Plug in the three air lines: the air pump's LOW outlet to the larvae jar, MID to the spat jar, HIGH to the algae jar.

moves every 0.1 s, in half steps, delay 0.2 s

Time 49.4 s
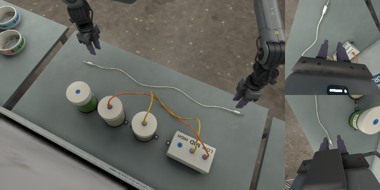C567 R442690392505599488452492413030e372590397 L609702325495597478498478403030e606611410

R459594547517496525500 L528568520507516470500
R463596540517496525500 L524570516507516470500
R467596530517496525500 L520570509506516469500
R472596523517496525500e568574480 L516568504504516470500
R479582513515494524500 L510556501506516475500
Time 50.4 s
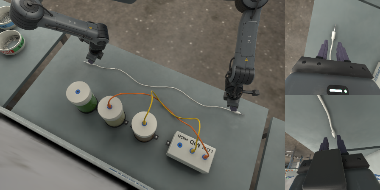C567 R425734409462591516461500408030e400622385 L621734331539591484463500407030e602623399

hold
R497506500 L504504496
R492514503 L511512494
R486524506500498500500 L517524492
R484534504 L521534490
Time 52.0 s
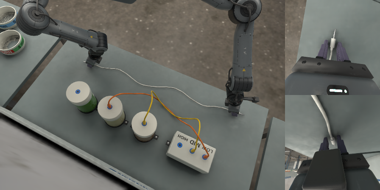C567 R420746411460591515464500407028e399631386 L628746328539591485463500407030e599632394

hold
hold
hold
R501492501496502493500 L500482503497494508500
R504476499490504484500 L497454503496488518500
R506456494487504479500e443446503 L494424500494486525500
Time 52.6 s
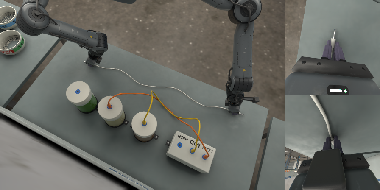C567 R420746410461591515464500407013e399631386 L627746328538591485463500407013e599632394

R504444490486504477500 L489404497493484527500
R507440487485506476500 L483396497494484528500
R507440484486506475500 L475396494494484531500
R506440480486506475500 L469396489494482531500
R506442477485504476500 L462398482493482530500e507476524
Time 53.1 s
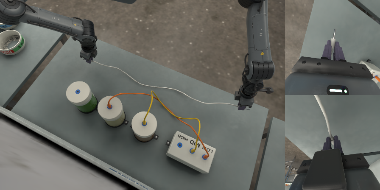C567 R422733408481598504459496409013e384618388 L625723328518597483479487403013e604619402

R506444475485504476500 L455404477493484530500e506488520
R506444472485506476500 L448408473494484531500
R506444466485506476500e426462554 L439412467494482531500
R506448463486504475500e429470559 L434418462493482530500
R506448460486504475500 L428426456493484530500
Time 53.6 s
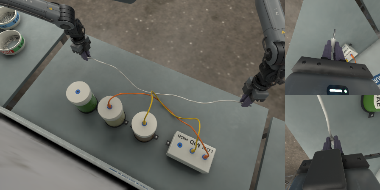C567 R423717401505599489453493412013e362605398 L612696322493597477500477403013e606612409

R504450459485506476500 L422434453494484531500
R503452455485506476500 L417444450494484531500
R504454451485506476500 L412452446493484530500
R503458446485504476500 L410462443493484530500
R503460446485504476500 L408472442493484530500
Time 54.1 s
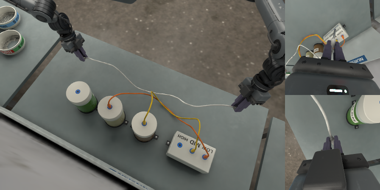C567 R425703389526593475447492415013e344600416 L591677309471590468523474406013e605614405

R502462445486506475500e465516552 L405486442493482530500
R502466442486506475500e473518544 L407500443493482530500
R500470441485504476500e476524538 L408516445493484530500
R499472439483506475500e477526534 L411530447493484530500
R496474439483506475500e483530528 L418546452493482530500
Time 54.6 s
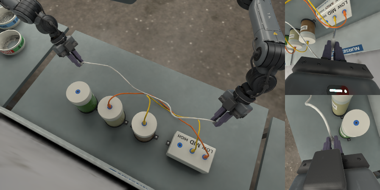C567 R426692374545580461442494419013e333604430 L565673293453577457545478413013e602617399

R494480438485506476500e487534521 L429564460491482528500
R494484438486506475500e491532511 L442580473491482528500
R492488438485504476500 L458588483493482530500
R489496438485504476500 L476596490493482530500
R487502445485506476500 L489598500491482528500
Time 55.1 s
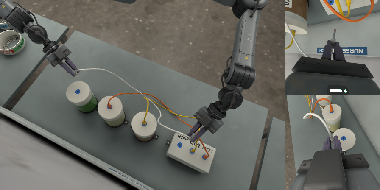C567 R424686357560561448436497423013e329612436 L545689282442559444563488423013e600624394

R487502459486506477500 L499572507493484524500
R490502473490504482500 L504546507494488520500
R496502487493502490500 L507524504497492511500
hold
hold
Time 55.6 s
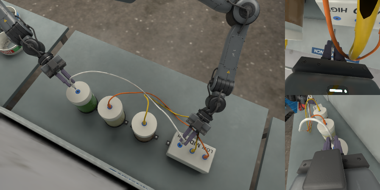C567 R421686345567542439433500426013e329622437 L543708282439542433574500433013e597634391

hold
hold
hold
hold
R500506500501500499500 L500508497499502499500
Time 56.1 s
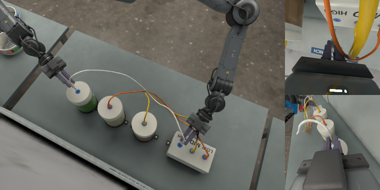C567 R421686345567541439433500426013e329623437 L543708282439541432574500433013e597634391

R501514501 L500514497
R501518501 L499518499
R501520501 L500518500
R500518500 L500516500
R500514500 L500512500
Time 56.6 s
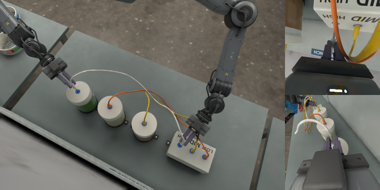C567 R422689345568541439433500426013e329624436 L543711282439541433574499433013e596636391

R500510500e504498490 L499510499
R500510500e503496492 L499510499
R500508500e503502494 L500510500
R500508500e501506499 L500508500
R500508500 L500508500
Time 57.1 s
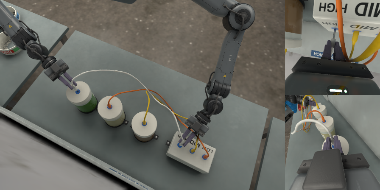C567 R422693345567541439433500426013e330625435 L543714282439541433574499433013e595639390

R500508500 L500510500
hold
hold
hold
R501512501501500501500 L501512501
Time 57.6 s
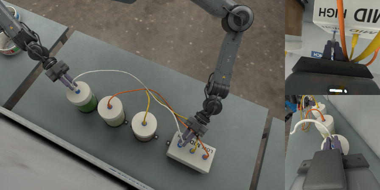C567 R422695345567541439433500426013e330626434 L543716282439541433574500433013e594640390

R501524501 L500524503
R503528503503500500500 L501530504501500499500
R501530504504500501500 L500534506504500499500
R500532506 L500536508
R501536507506500503500 L500542508507498496500
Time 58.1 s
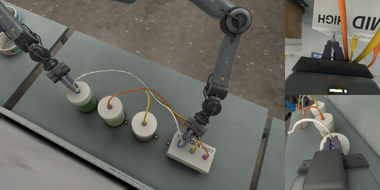C567 R422698345567542439433500426013e331628434 L543719282438540433574500432013e593642389

R500530508506500503500 L499534510
R500524508 L499530513507500496500
R500526508507500504500
hold
hold
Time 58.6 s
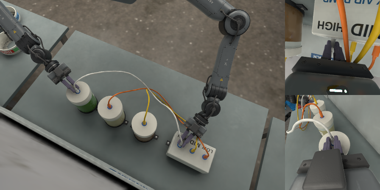C567 R422701345567542439433500426013e331630434 L543722282438541433574500433013e593644389

R500516506504500501500 L499520507504500496500
R501506504501500501500 L500508503501500499500
R501500501501500501500 L501502499500500500500
R501494499500500500500 L501496496
L501494496499498499500
L501494496497498500500
hold
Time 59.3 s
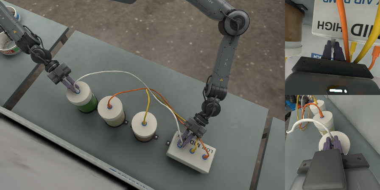C567 R422701345567542439433500426013e331630433 L543722282438541433574500432013e593644389

hold
R501500499500500500500 L501498499500500500500
hold
hold
hold
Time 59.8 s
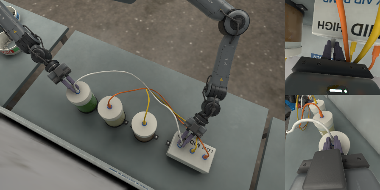C567 R422701345567542439433500426013e331630433 L543722282439541433574500433013e593644389

L501498499500500500500
hold
hold
hold
R501500499500500500517 L501500499500500500517
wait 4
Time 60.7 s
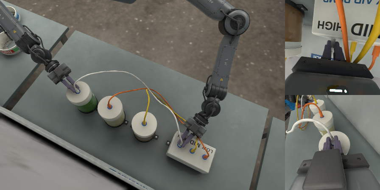C567 R422700345567542439433500426017e331630433 L543722282439542433574500433015e593644389

hold
R497498503 L501498504499500501500
R487490513499500499500 L510484513
R476480524 L524468524499500501500
R467472538 L535452538
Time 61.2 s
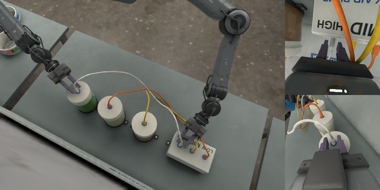C567 R421700345567542439433500426030e331630433 L543721282439541432574500433030e593643389

R462468549500500500515 L538440547500500500515
R466464556 L542438554
R472464559 L544442558
R474462559 L548450562
R474462562 L551458565499502501500
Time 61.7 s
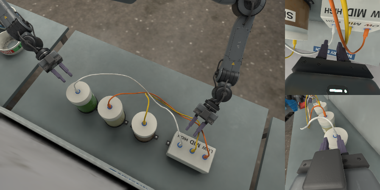C567 R412691358567541438433500426030e325625449 L554706295439541432574500433030e601628398

R472464559 L551464565
R470468549 L547472561
R476476535 L537480545
R482486521 L524486527
R490494507 L510492510
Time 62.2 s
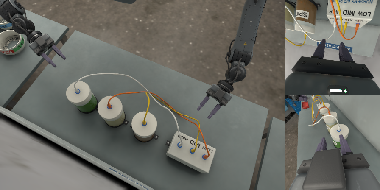C567 R405682373567541438432500426045e322621474 L567696312439540432574499433045e605609407

hold
R500500500
L500500500
hold
hold
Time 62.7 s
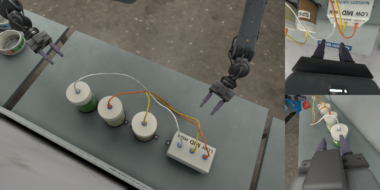C567 R403680375567541439433500426045e322621479 L569695314438540432574500433045e605606409

hold
hold
hold
hold
hold
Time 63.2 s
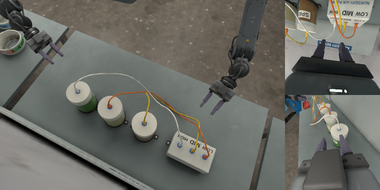C567 R403680375567541439433500426045e322621479 L569695314438540432574500433045e605606409

hold
hold
hold
hold
hold
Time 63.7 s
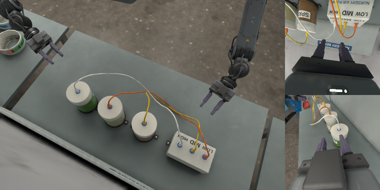C567 R403680375567541439433500426045e322621479 L569695314438540432574500433045e605606409

done
